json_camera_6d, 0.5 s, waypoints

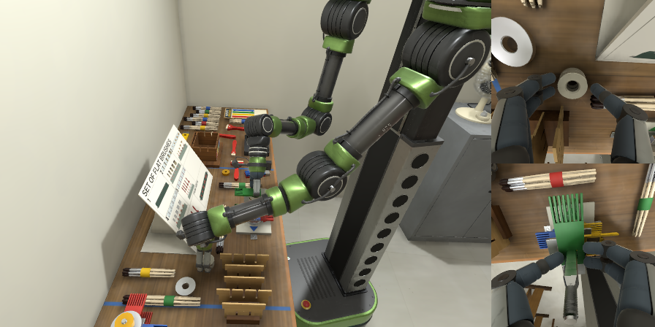R 34 100 985, -4 81 59, 0 -59 81, 25, tips 0 -21 128, 12 21 130, -12 21 130. L -124 306 899, -4 81 59, 7 -58 81, 53, tips 0 35 145, 12 -34 146, -12 -35 146. Base. Camera 808, 4 -81 -59
{"right": {"position": [0.034, 0.100, 0.985], "rotation": [-0.999, -0.034, -0.019, 0.005, -0.588, 0.809], "gripper": 0.025, "thumb": [0.000, -0.021, 0.128], "index": [0.012, 0.021, 0.130], "middle": [-0.012, 0.021, 0.130]}, "left": {"position": [-0.124, 0.306, 0.899], "rotation": [-0.997, -0.071, 0.036, 0.071, -0.582, 0.810], "gripper": 0.053, "thumb": [0.000, 0.035, 0.145], "index": [0.012, -0.034, 0.146], "middle": [-0.012, -0.035, 0.146]}, "base": [0.000, 0.000, 0.000]}

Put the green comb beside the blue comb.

{"right": {"position": [0.034, 0.096, 0.982], "rotation": [-0.999, -0.035, -0.020, 0.004, -0.587, 0.809], "gripper": 0.010, "thumb": [0.000, -0.006, 0.120], "index": [0.012, 0.010, 0.125], "middle": [-0.012, 0.010, 0.125]}, "left": {"position": [-0.124, 0.305, 0.899], "rotation": [-0.997, -0.071, 0.036, 0.071, -0.582, 0.810], "gripper": 0.053, "thumb": [0.000, 0.035, 0.145], "index": [0.012, -0.034, 0.146], "middle": [-0.012, -0.035, 0.146]}, "base": [0.000, 0.000, 0.000]}
